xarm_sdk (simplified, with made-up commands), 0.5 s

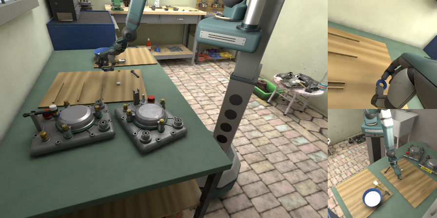R 561 334 843, -2 27 -96, 98 21 4, 9, tips 18 29 106, 18 62 108, 6 44 67. Base. Camera -133 946 1251, 38 -71 -59, -86 -50 6
arm.set_servo_cartesian([561.1, 333.9, 843.4, 177.6, -15.6, 102.9])
arm.set_gripper_position(77)
arm.move_thumb(17.7, 29.4, 106.4)
arm.move_index(17.8, 62.4, 107.9)
arm.move_middle(6.4, 43.7, 67.0)
base.move(0.0, 0.0, 0.0)

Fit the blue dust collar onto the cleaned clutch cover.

arm.set_servo_cartesian([523.9, 360.0, 926.2, 177.8, -15.5, 106.8])
arm.set_gripper_position(0)
arm.move_thumb(17.6, 32.0, 105.3)
arm.move_index(18.7, 57.5, 106.2)
arm.move_middle(6.5, 44.7, 65.8)
